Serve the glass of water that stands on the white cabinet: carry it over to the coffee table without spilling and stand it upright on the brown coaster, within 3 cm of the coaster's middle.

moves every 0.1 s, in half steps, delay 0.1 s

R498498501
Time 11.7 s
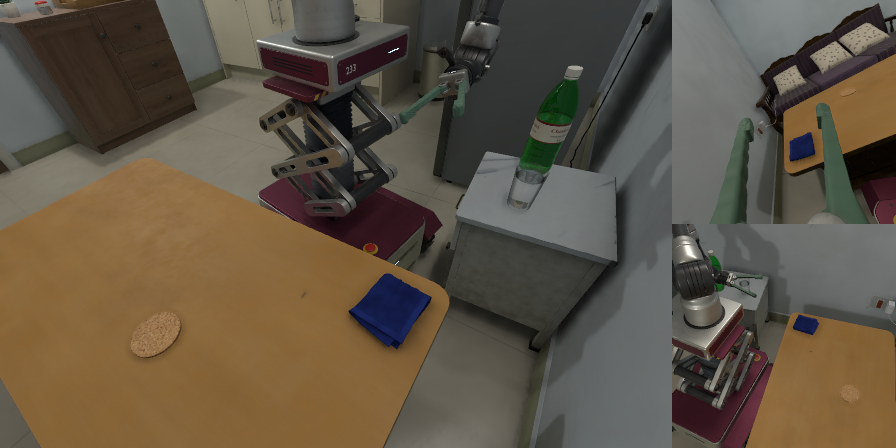C543 R540568400446507416421529553096e586480478

R504502503502498499500
R512506505506494499500
R523512508513488500500
R535520511520482499500
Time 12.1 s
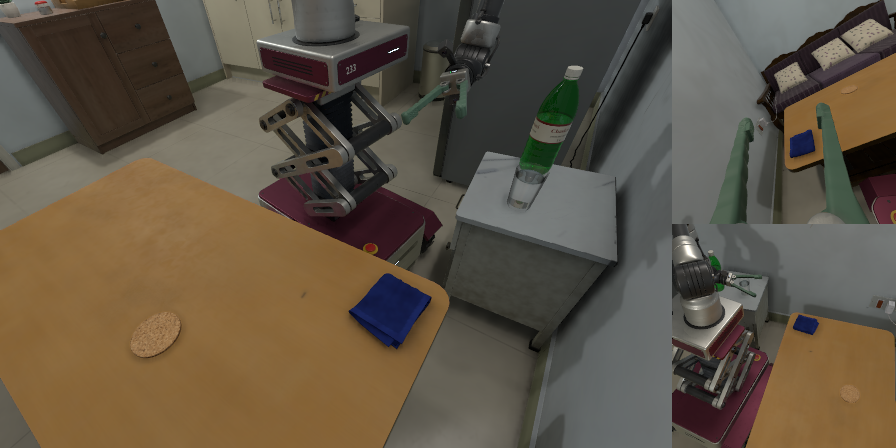C543 R544570401452514414417526550096e586479479

R545524512522478500500
R550526514525474500500
R553528515527472499500
R551528516525474500500
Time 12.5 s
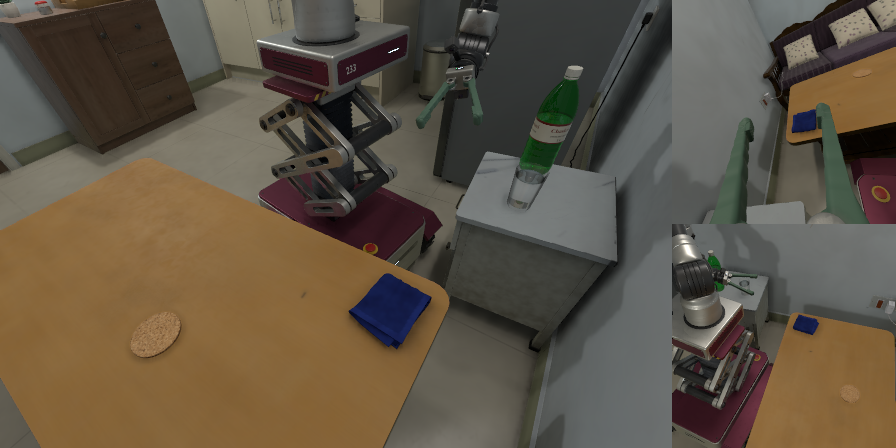C543 R554576403467528410410518539096e584473482

R553528515525474500500
R553526515526472502500
R551526516524472503500
R551528516524472503500
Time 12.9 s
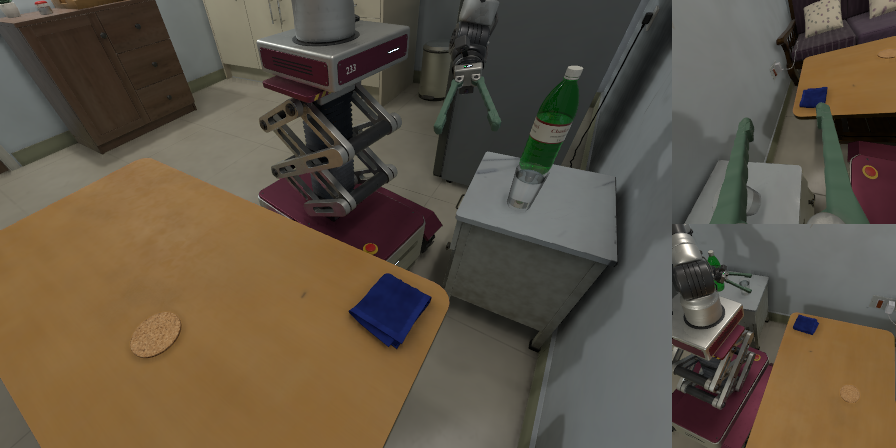C543 R566582407484544412403511523096e582468483

R551528516524472503500
R551526516524472503500
R551526516522470504500
R551526516521470505500
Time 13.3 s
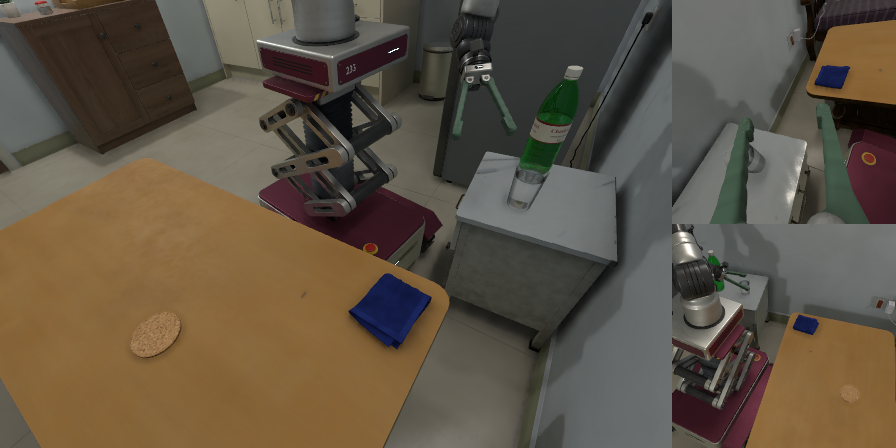C543 R578588410501559419400505503096e581463480

R550526517521470505500
R552528518522470507500
R552528518522468507500
R552526518519468506500
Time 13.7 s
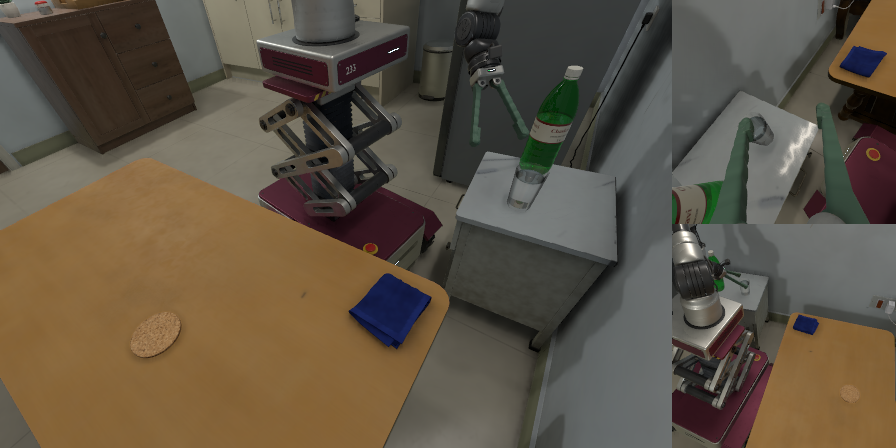C543 R591595414516573433402501478096e580461474

R550524517517470507500
R547524516517472507500
R538520512514476506500
R525514509509482504500
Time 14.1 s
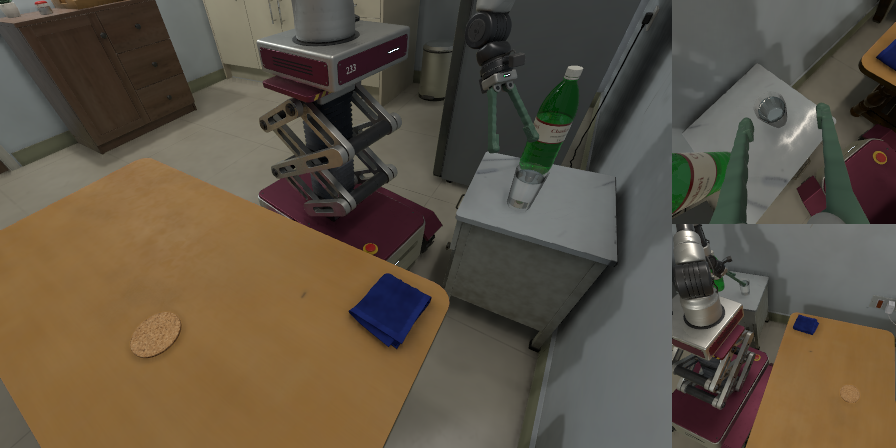C543 R599600417523580444408500461096e579460466

R513506507505490502500
hold
hold
hold
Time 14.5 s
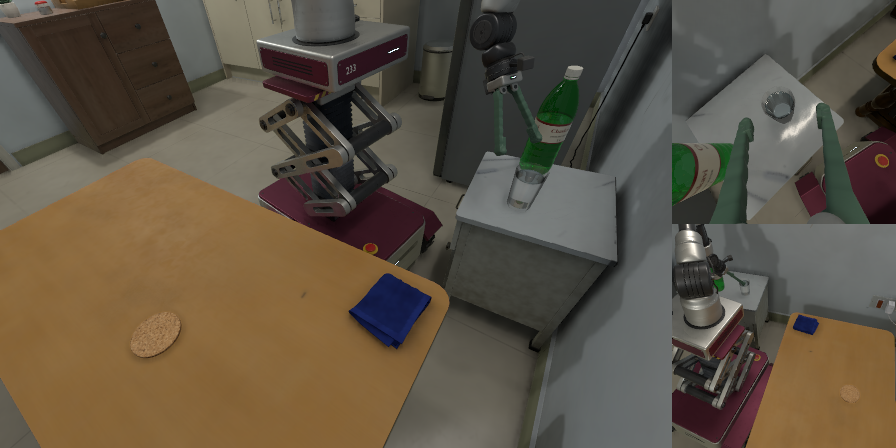C543 R601601417525581447410500457096e579460464

hold
hold
hold
R497500504
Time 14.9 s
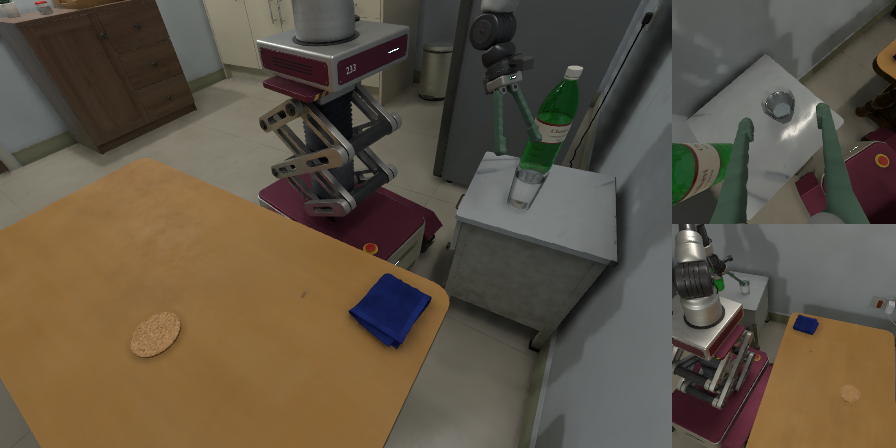C543 R601601417525581447410500457096e579460464

hold
hold
hold
R503506496
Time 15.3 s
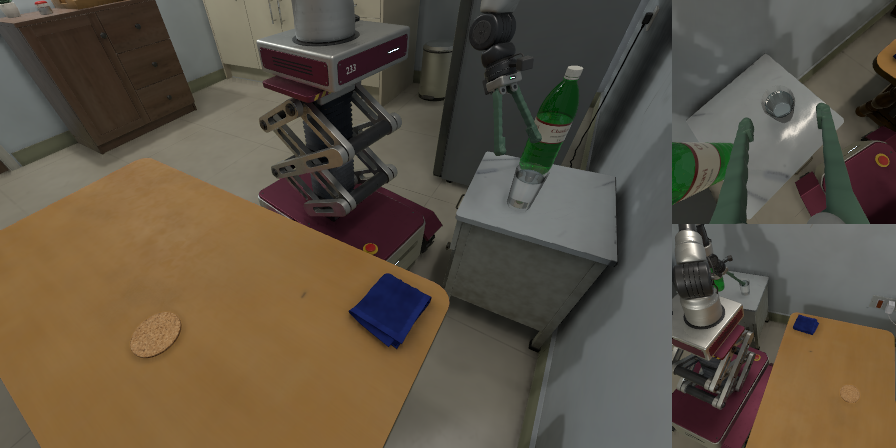C543 R601601418525581447410500457096e579460464

R511516490500498500500
R519532481
R526544473499498498500
R525552466499496498500e520570469
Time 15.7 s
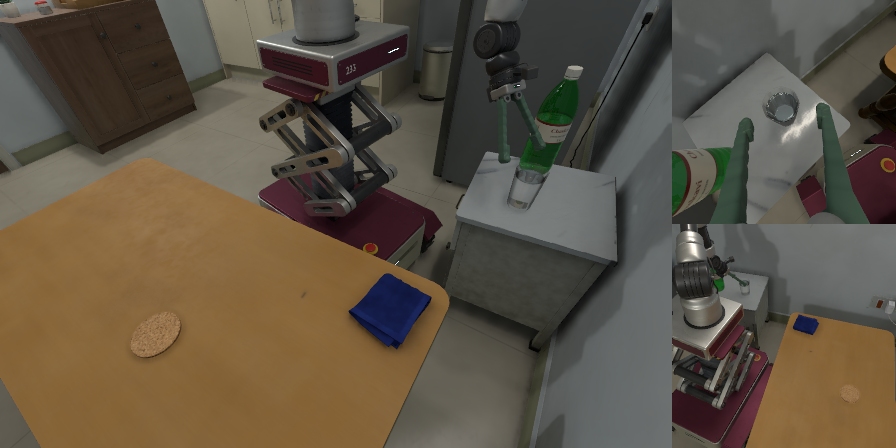C543 R606608414526581447410500456096e582467461

R520552465e517572468
R515548469e514566470
R511542474e510558472
R508532480e507550474
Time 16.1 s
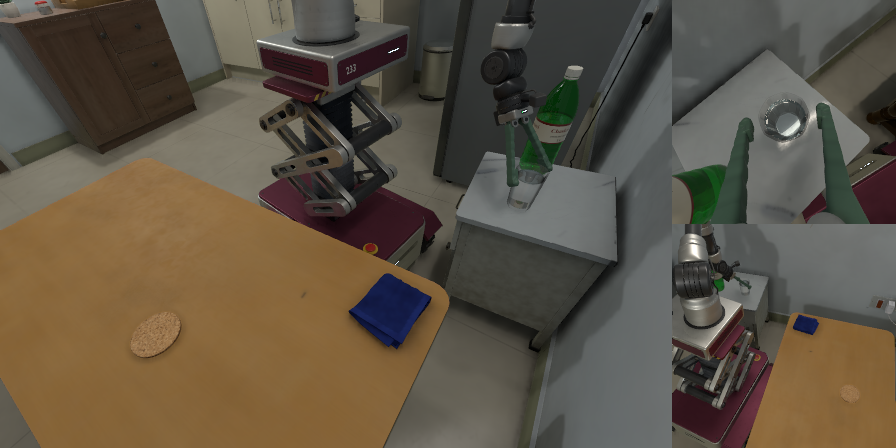C543 R610619406526581447411500455096e584478456

R508524485e505542479
R506516490e503532485
R501510493e502528487
Re502522490
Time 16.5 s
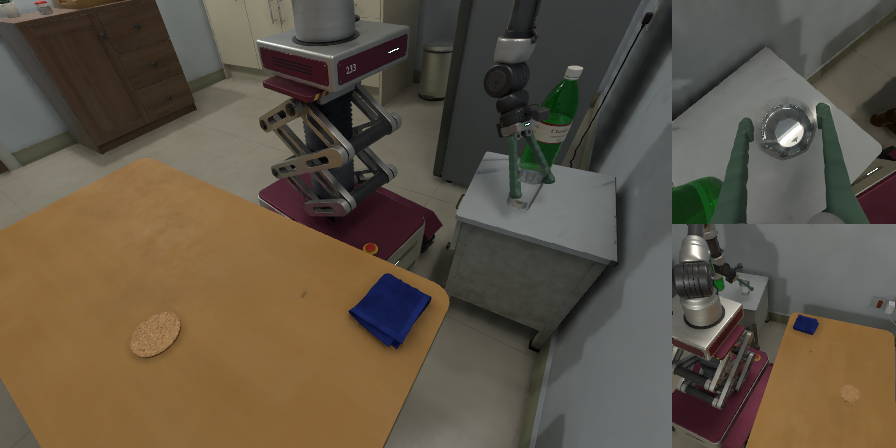C543 R611623404527581447411500455096e585483454

hold
hold
hold
R498498501500500500460
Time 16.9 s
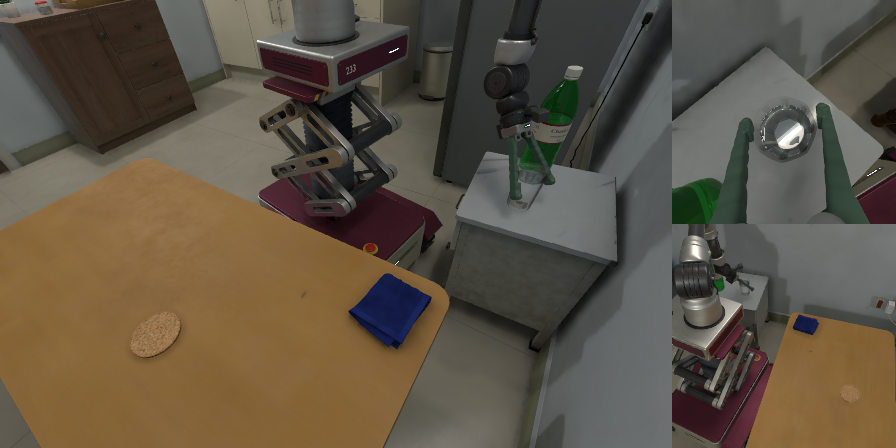C543 R611623403527581447411500455096e585483454

R498498501500500500460
R498498501500500500460
hold
hold
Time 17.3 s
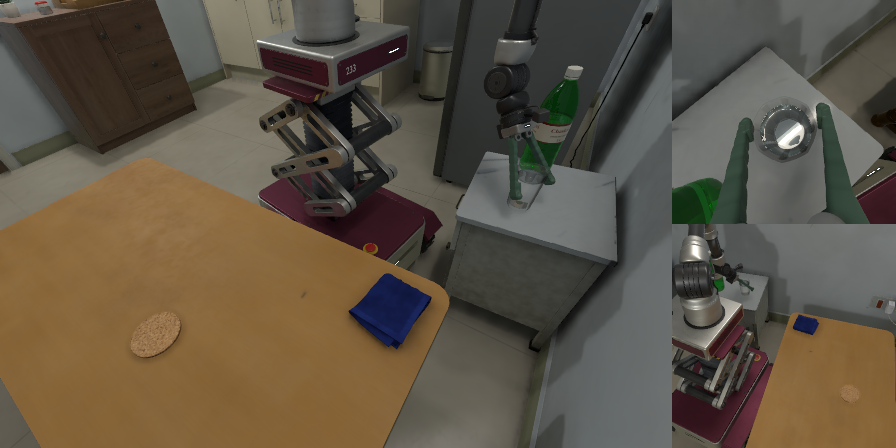C543 R611623404527581448411500455086e585483454

R497498499500500500460
R498498501500500500490
R498498501500500500490
R498498501500500500490
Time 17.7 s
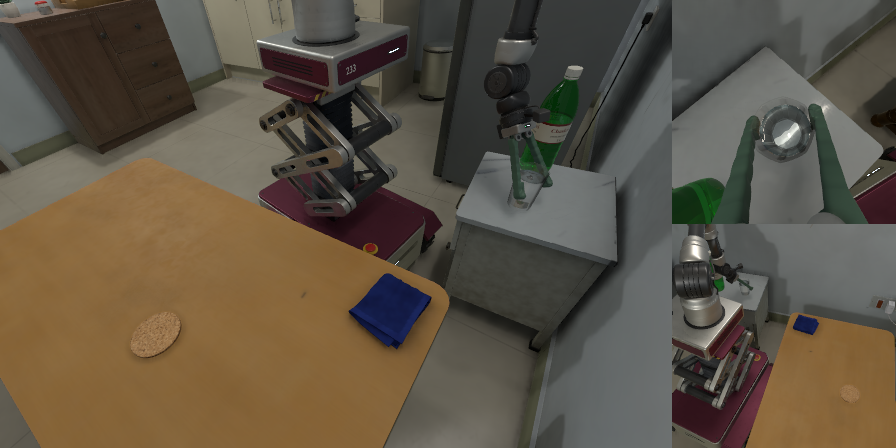C543 R611623403527581448411500455075e585483454

R498492501
R496484500
R496468500
R496456500
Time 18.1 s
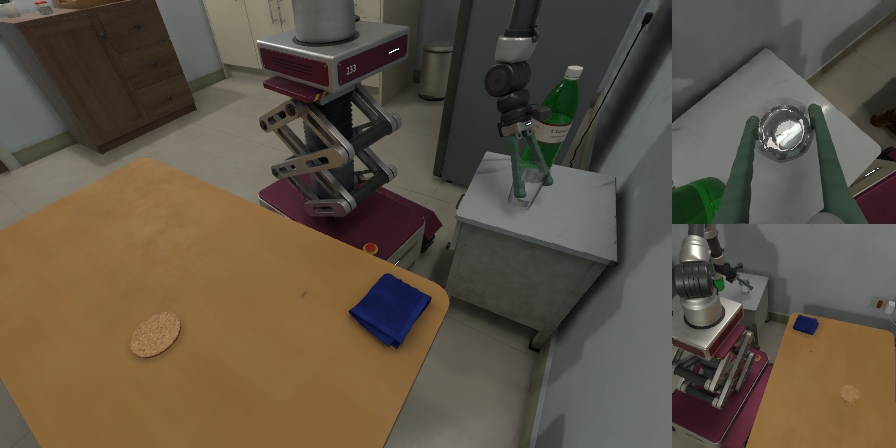C543 R611620403527581448411500455075e584480454

R491450496
R487454493
R487466493
R491480496
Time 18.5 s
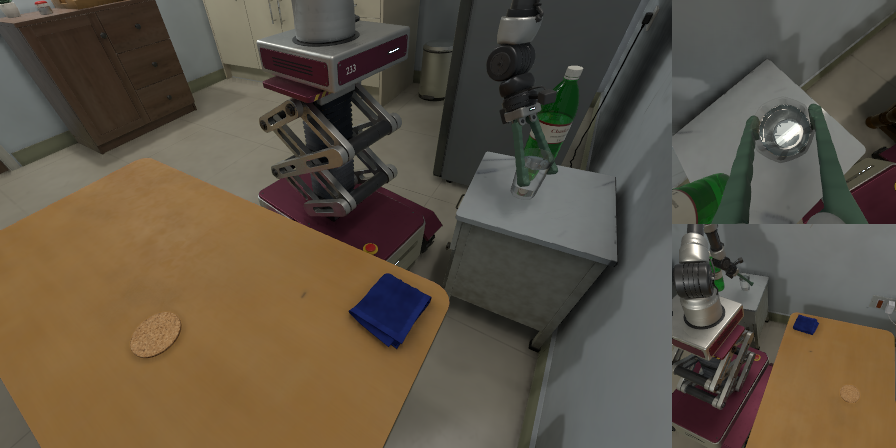C543 R610611402527581448411500455075e582471453

R494490497
hold
hold
hold
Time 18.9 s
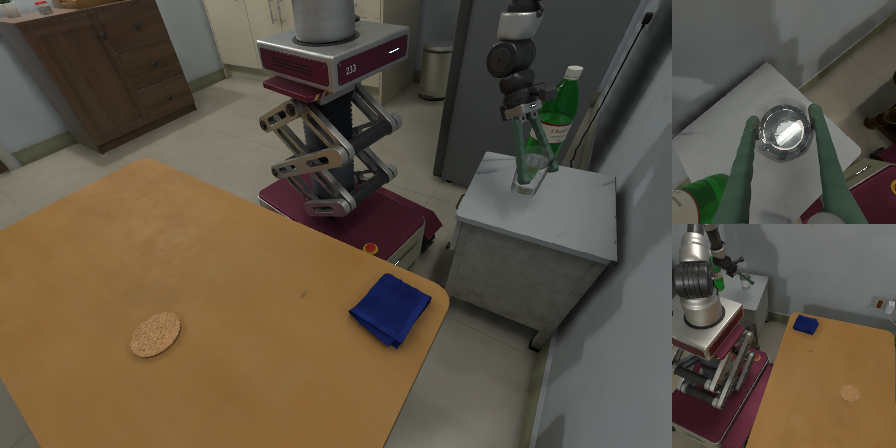C543 R609611401527581448411500455075e581471452

R491496496500502500500
R486496487500504500500
R478496475500508500500
R471498466500510500500
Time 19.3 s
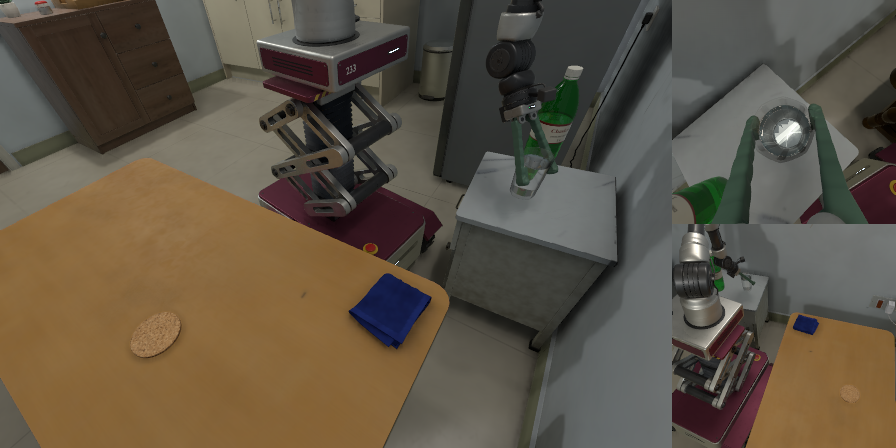C543 R607610398525581447409500458075e581471450

R460498458500512500500e497518468
R451496449500516500500e494518463
R439496440500518500500e490520451
R429496434500520500500
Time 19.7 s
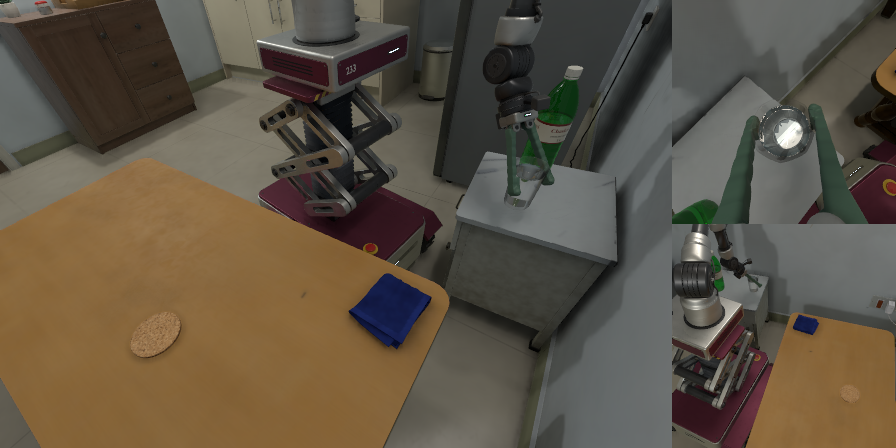C543 R597611387519581444405500468075e578471442

R418496430500524500500
R414496432500524500500
R412496436500524500500e478518446
R406496437498524501500e477518449
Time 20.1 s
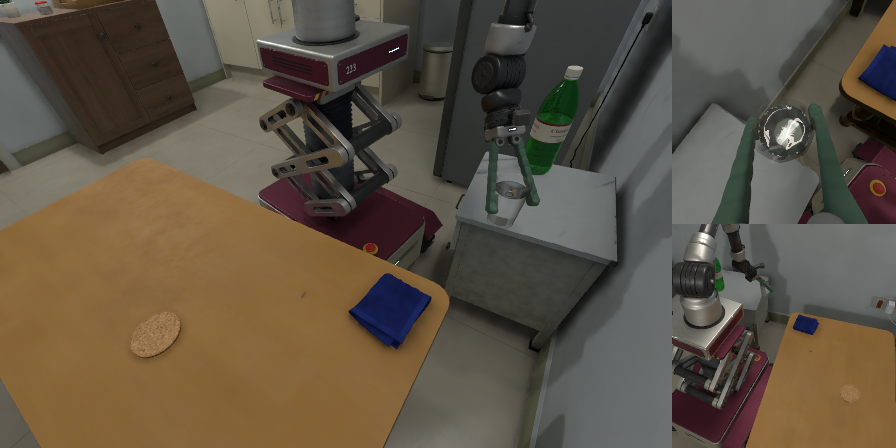C543 R580611372509581442401501485075e572471429

R402496443498524501500e474520446
R401496446500524500500e471518445
R400498451500524500500e470518448
R397498455500526500500e469520451
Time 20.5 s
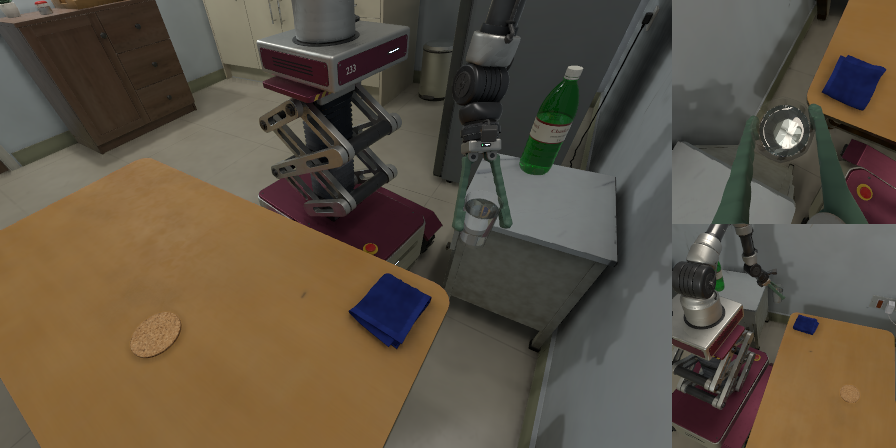C543 R559611360499581441400500503075e564471416

R395498460500524500500e469518453
R394496466500524500500
R391496469500524500500
R393498473501524502500
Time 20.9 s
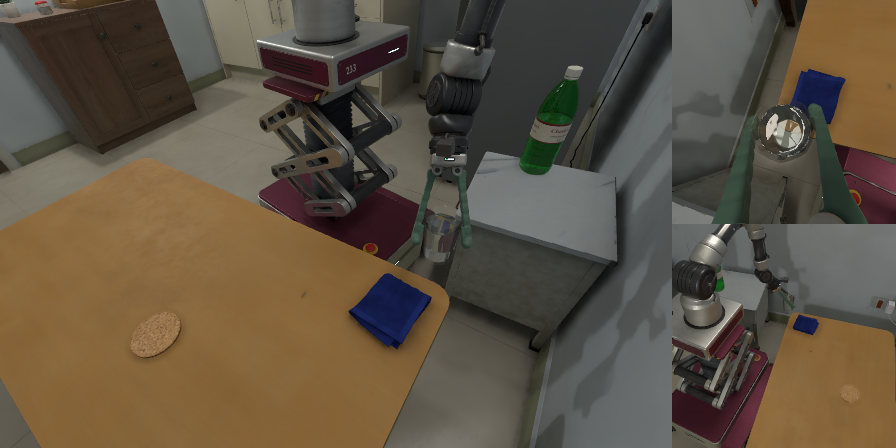C543 R537611351488581442402501521075e554471404

R391498478501524502500
R390496481500524500500e463520463
R390496484500524500500e464520467
R389498486500524500500e463520468
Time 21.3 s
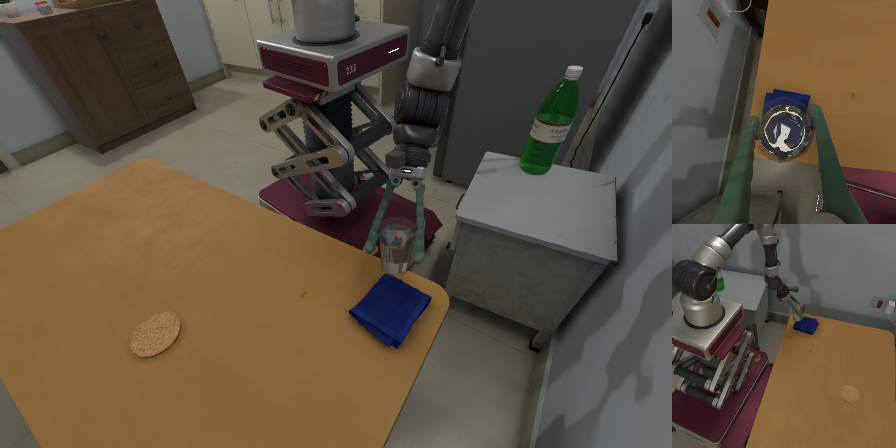C543 R513611346478581445408500539075e542472394

R387498487500524500500
R387496487500524500500
R390496488500524500500
R387496487500524500500
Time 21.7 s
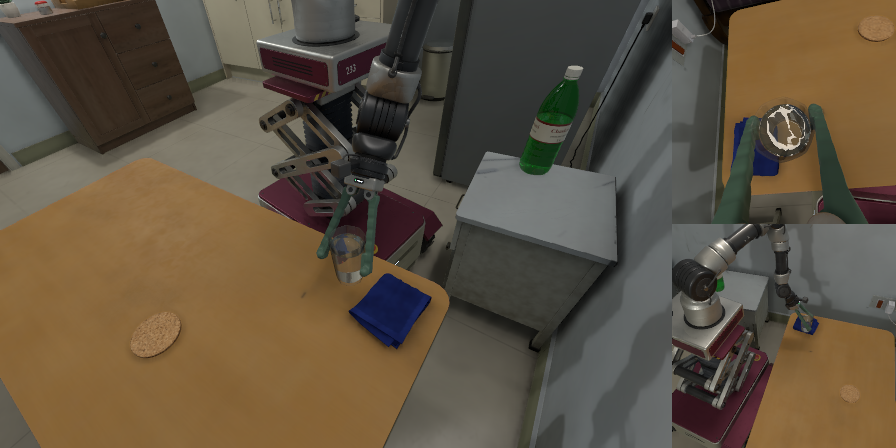C543 R489611343468581451416500555075e527473386

R391498487500524500500
R390496488500524500500
R390496488498524501500e453520480
R390496488500524500500e454522481
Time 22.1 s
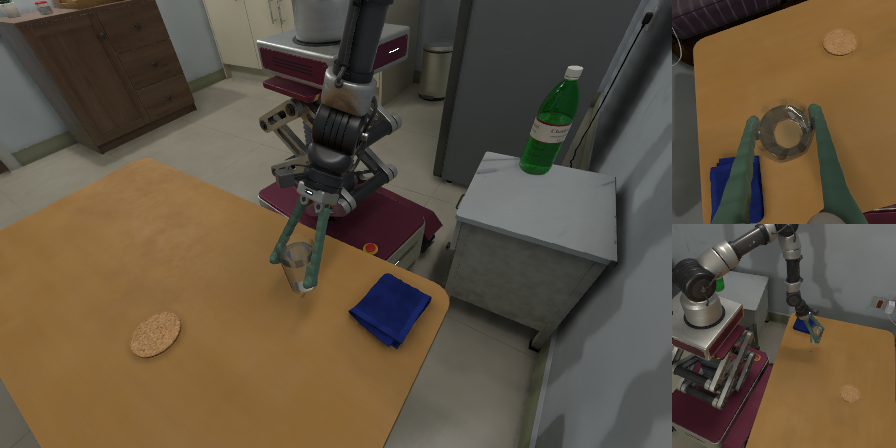C543 R466611339459581457428501569075e512474380

R390498488500524500500
R390496488500524500500
R392498489500522500500
R392496489500520500500
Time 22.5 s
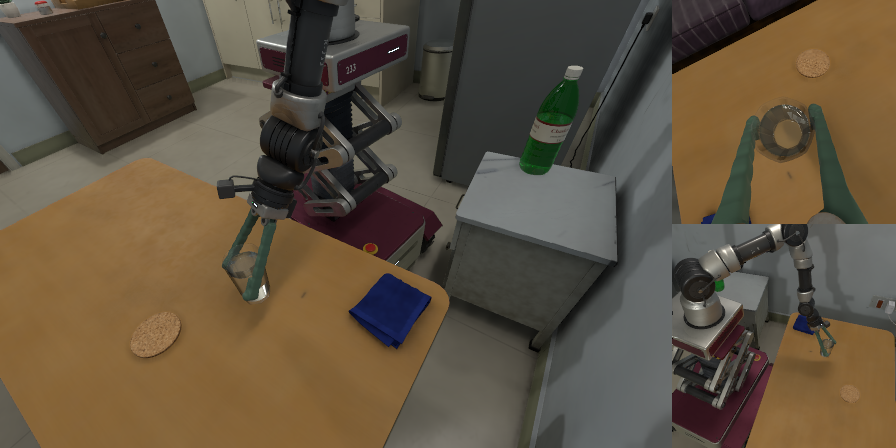C543 R442612336453581465441500581075e498476377

R392498489498512501500
R392502489500504500500
R392506489500500500500e427530495
R397508489e420532499
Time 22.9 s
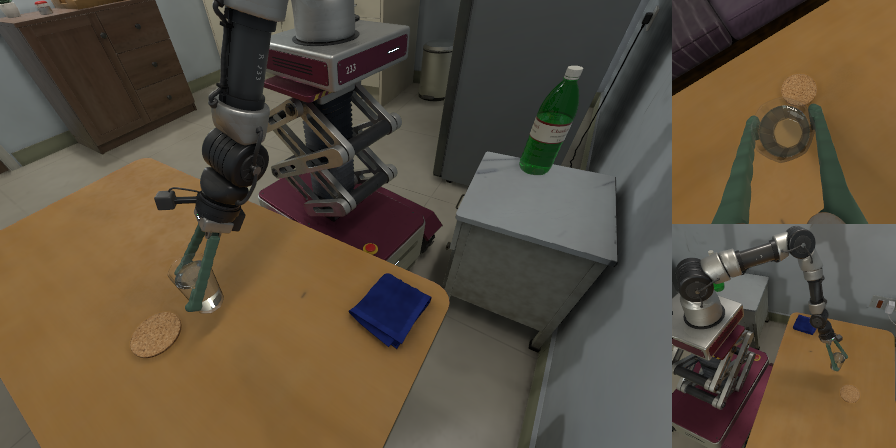C543 R419613332450581468446500584075e479480376

R404514490e435538500
R412518492e442544501
R427522494e458544502
R438522494
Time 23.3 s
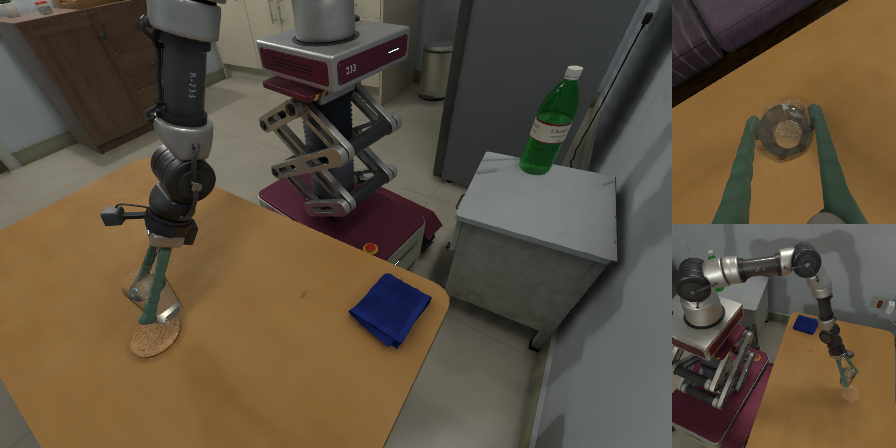C543 R400617329450581468446500584075e461486378

R454522495
R466522500
R476516501
R485510501e511524494
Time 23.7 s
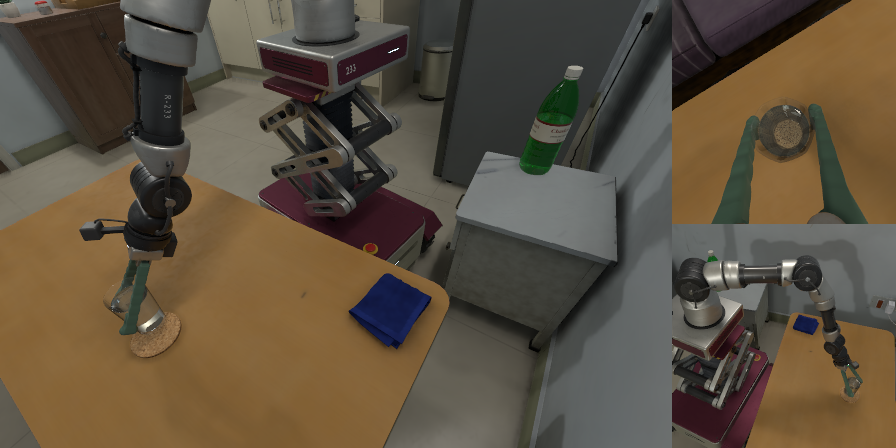C543 R391622328450580468446500584075e454493379

R492504502
hold
hold
hold
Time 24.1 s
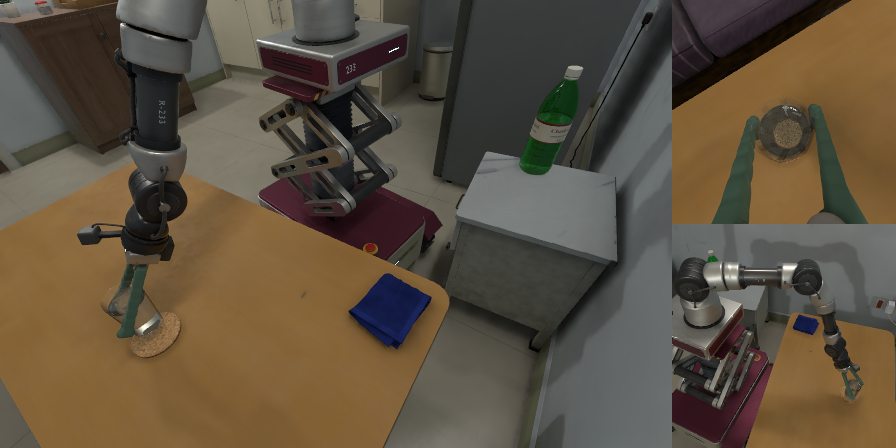C543 R391623328450580467446501584075e453494380

hold
hold
R501498506
hold
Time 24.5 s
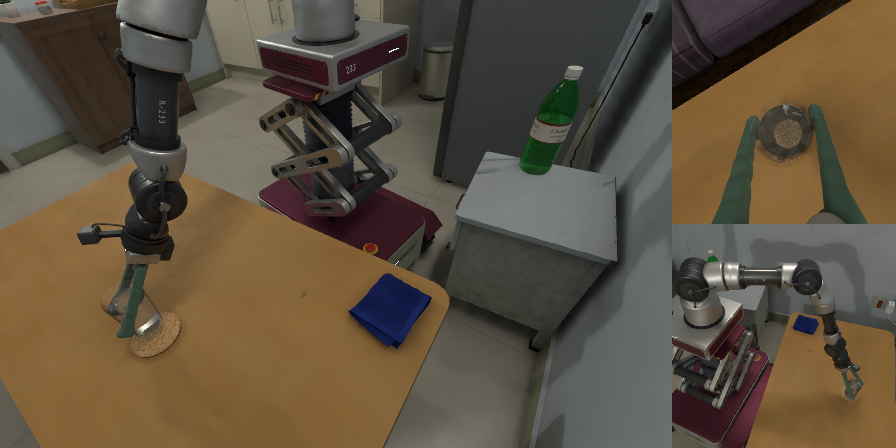C543 R391623328450580467446500584075e453494380

hold
hold
hold
R500504504
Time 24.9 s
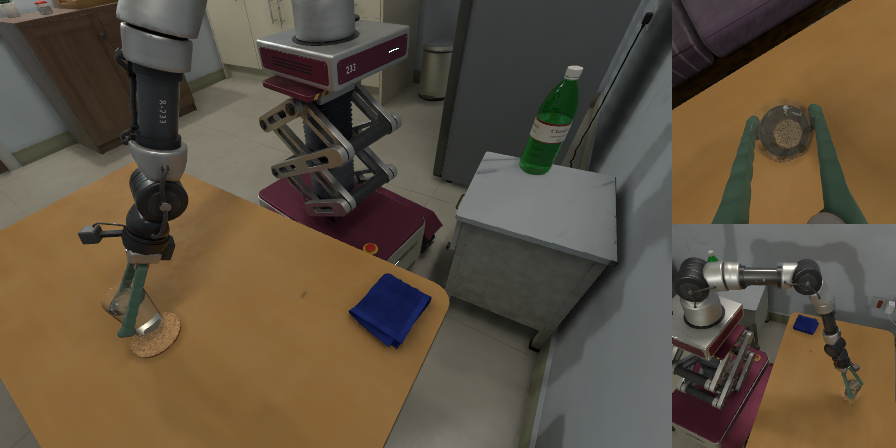C543 R391623328450580467446501584075e453494380

R500508504
R500508504
R499506503
R500508504
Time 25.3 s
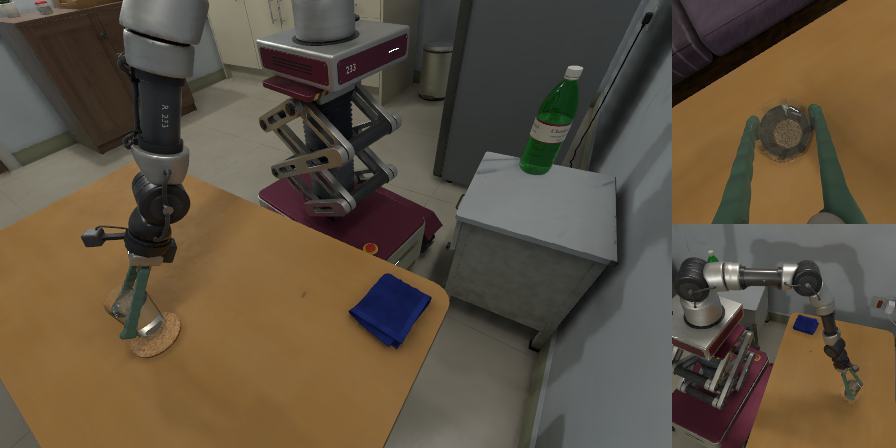C543 R391625328450580467446501584075e453496380

R500508504
R500508504
R500508504
R499496503
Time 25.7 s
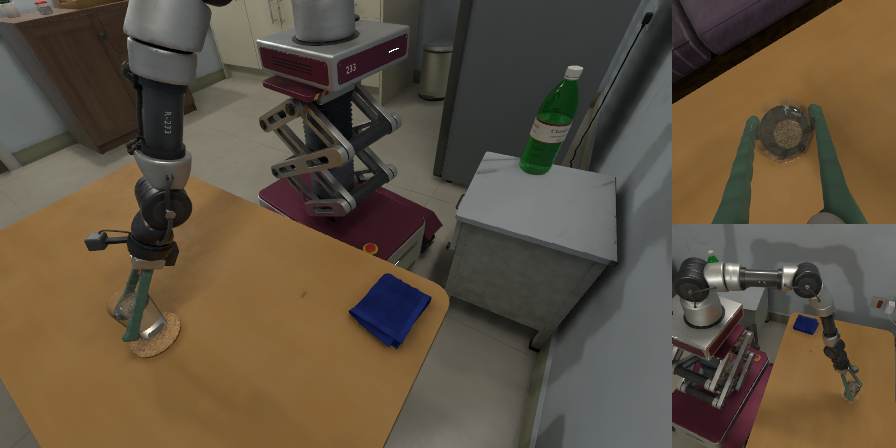C543 R391627328450580468446500584075e453498379

hold
hold
hold
hold
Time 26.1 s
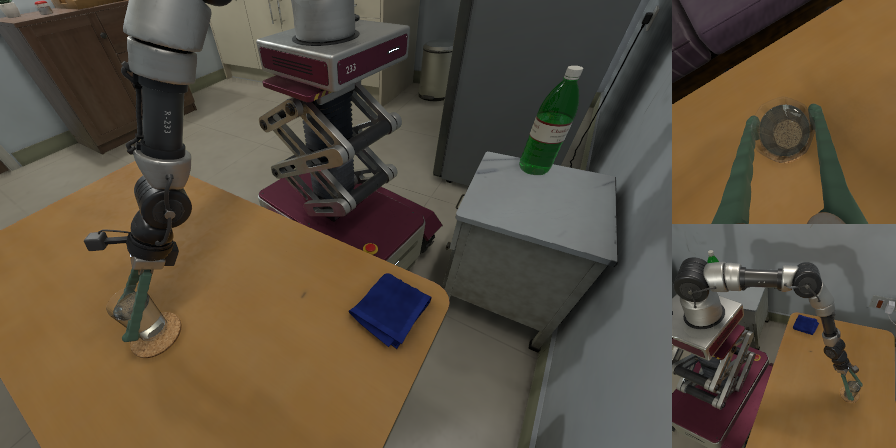C543 R391627327450580467446500584075e453497379

hold
R500496504500500500521
R500498504
hold
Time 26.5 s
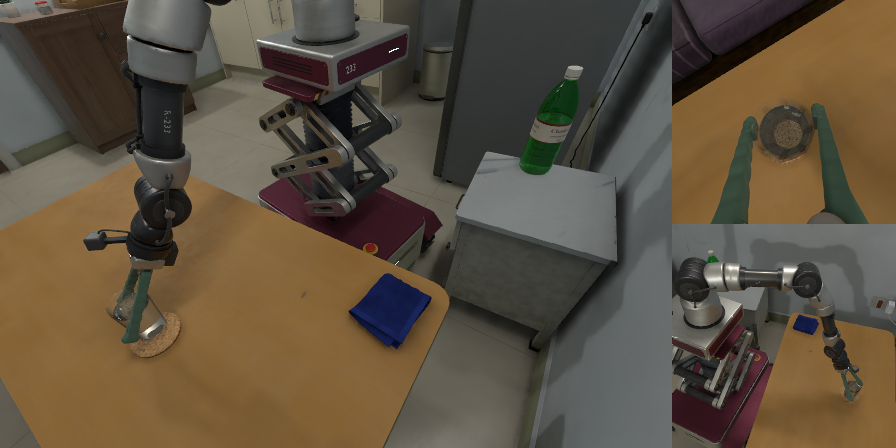C543 R391626327450580467446501584096e453497379

hold
R498502505
R501498506
R505492509
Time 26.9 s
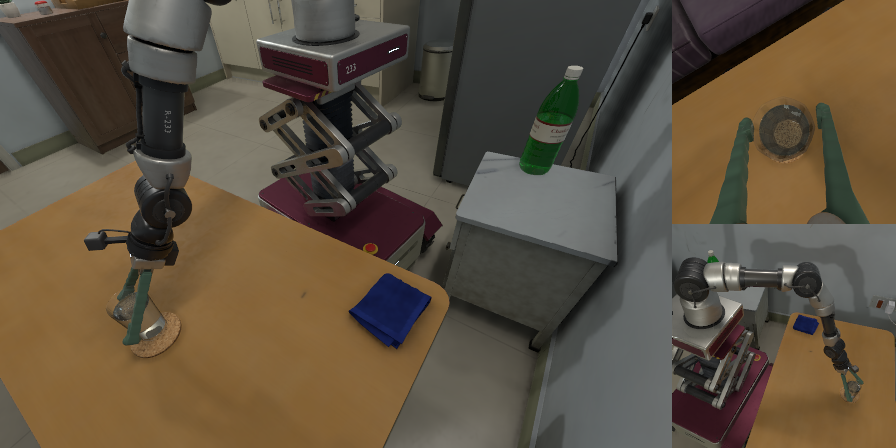C543 R391626328450580467446500584096e453497379

R511480512
R516470518
R525458521501500497500
R532448526503500494500
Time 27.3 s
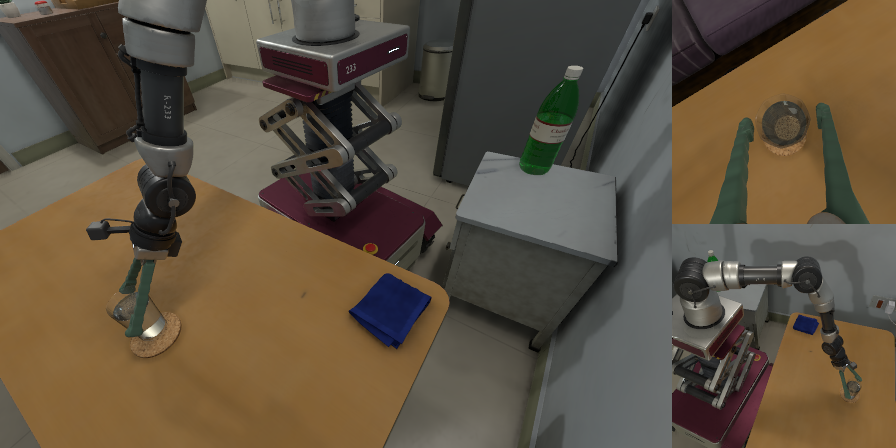C543 R395620330451581467445501584096e453489380

R536438529507500492500
R539434531507500492500
R539438531505500493500
R533446528505502493500
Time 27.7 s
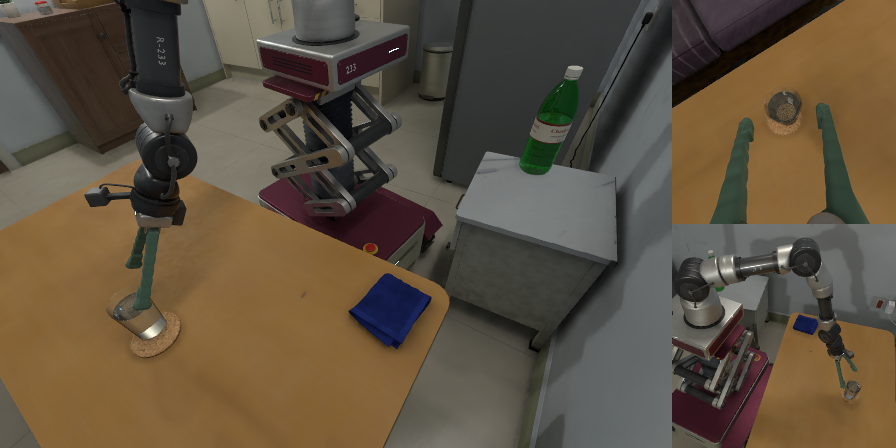C543 R404606336455584470445501583096e456471383

R525458521505502493500
R515472515
R506488511
R501498506502500499500
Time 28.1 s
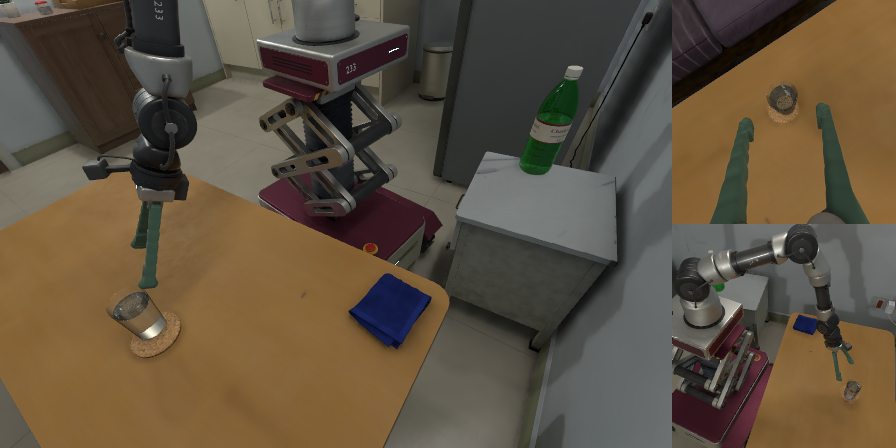C543 R408600339457586472445500584096e459464385

hold
R499500503
hold
hold
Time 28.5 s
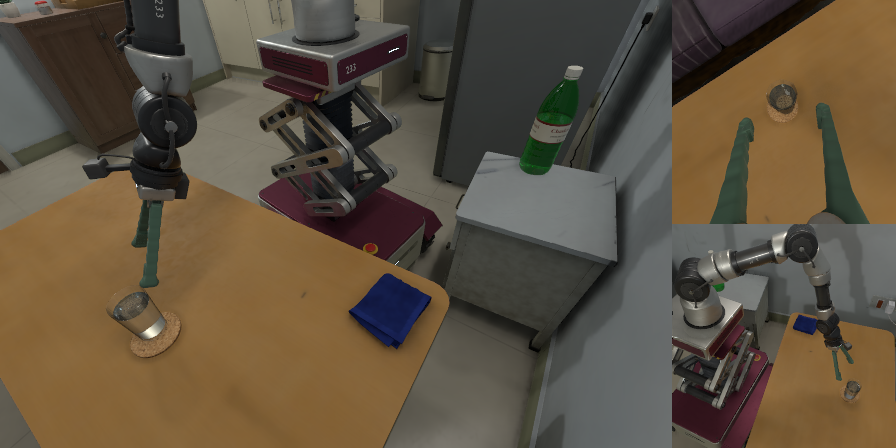C543 R408600339458586472445500584096e460463385

hold
hold
hold
hold
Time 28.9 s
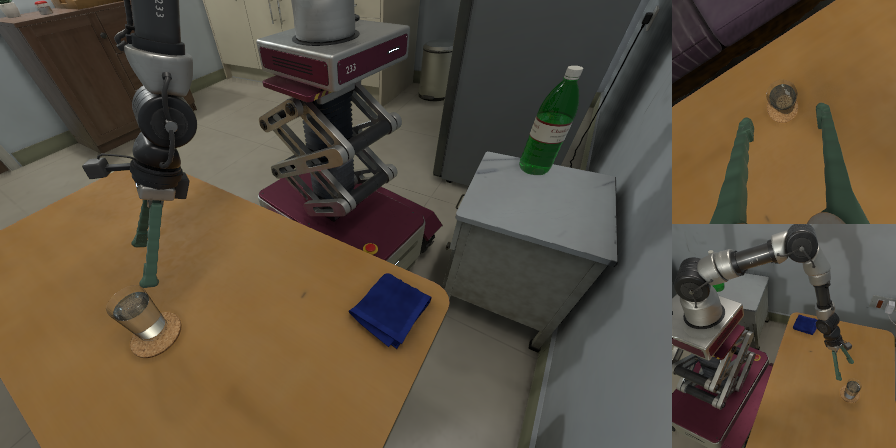C543 R408600339458586472445500584096e460463385

hold
hold
hold
hold
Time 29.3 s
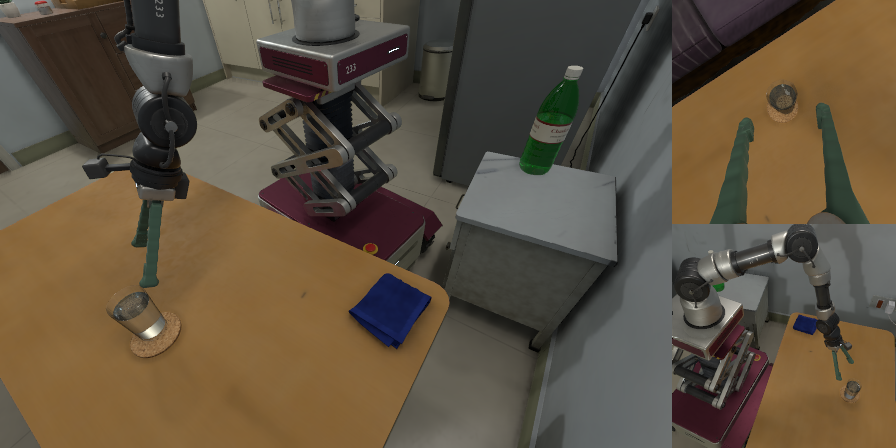C543 R408600339458586472445500584096e460464385

hold
hold
hold
hold
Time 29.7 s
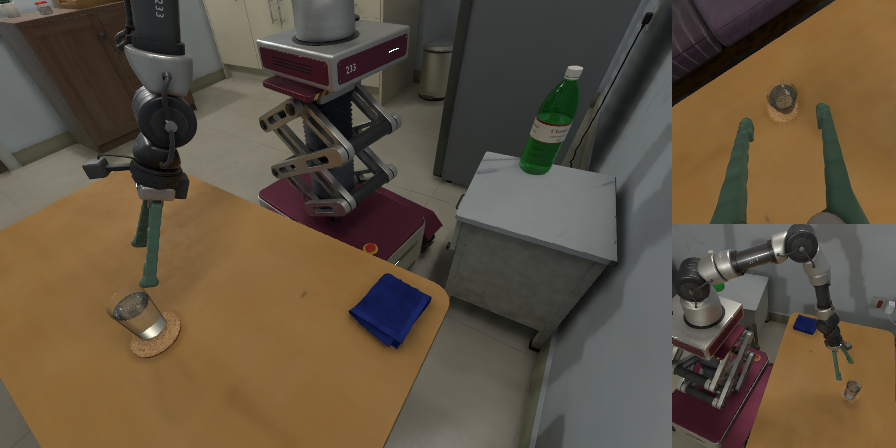C543 R408600339458586472445500584096e460464385

done
